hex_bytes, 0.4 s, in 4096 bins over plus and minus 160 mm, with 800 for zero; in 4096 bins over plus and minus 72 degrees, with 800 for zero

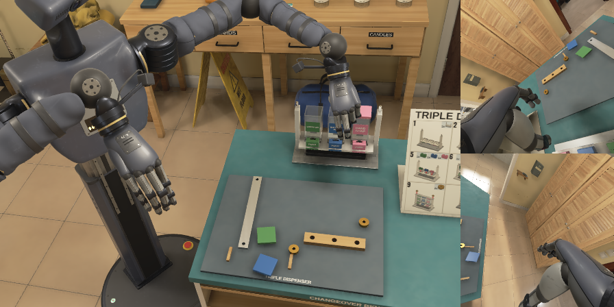R -235 678 624, 0 100 0, 64 0 -77, 96, tips 15 -12 123, 21 106 124, 4 106 125, -13 107 122, -28 104 102. L 209 906 1003, 17 99 1, 2 -2 100, 63, tips 15 -7 124, 24 -86 125, 7 -86 125, -10 -41 65, -22 -40 59. Base. Camera 1123, -8 70 71, 99 12 0

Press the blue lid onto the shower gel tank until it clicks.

800800800800800800000800800800800800800800800800800800800800800800B373DF7477CE82D6B256C80080080080080080080080080080080D80780C806802800800800
